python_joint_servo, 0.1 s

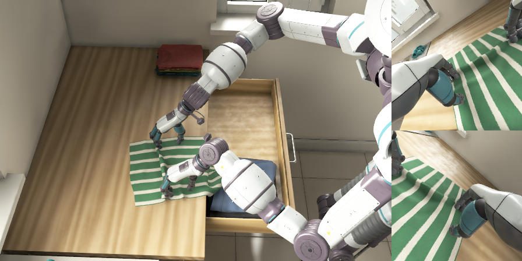R joints 83 50 -87 95 40 -47 54, 769 -226 138, -1 0 -100, 99 17 -1, 56, tips 21 21 153, 30 98 155, 5 96 154. L joints 46 12 -39 98 -3 -86 49, 721 4 137, 1 0 -100, -98 -18 0, 51, tips 22 -23 154, 30 -94 154, 6 -95 155. Torso joints 496. Base. Camera 682 1061 1618, -1 -67 -74, -100 1 1
right.servo_j([1.448, 0.866, -1.527, 1.652, 0.695, -0.817, 0.937])
right.gripper.move(0.056)
right.move_thumb(0.021, 0.021, 0.153)
right.move_index(0.030, 0.098, 0.155)
right.move_middle(0.005, 0.096, 0.154)
left.servo_j([0.803, 0.202, -0.688, 1.712, -0.056, -1.494, 0.862])
left.gripper.move(0.051)
left.move_thumb(0.022, -0.023, 0.154)
left.move_index(0.030, -0.094, 0.154)
left.move_middle(0.006, -0.095, 0.155)
torso.move(0.496)
base.move(0.000, 0.000, 0.000)

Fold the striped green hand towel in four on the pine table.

right.servo_j([1.457, 0.873, -1.522, 1.665, 0.706, -0.830, 0.931])
right.gripper.move(0.057)
right.move_thumb(0.021, 0.018, 0.153)
right.move_index(0.030, 0.097, 0.154)
right.move_middle(0.006, 0.098, 0.154)
left.servo_j([0.806, 0.203, -0.685, 1.727, -0.056, -1.508, 0.858])
left.gripper.move(0.053)
left.move_thumb(0.021, -0.022, 0.153)
left.move_index(0.030, -0.096, 0.154)
left.move_middle(0.005, -0.097, 0.155)
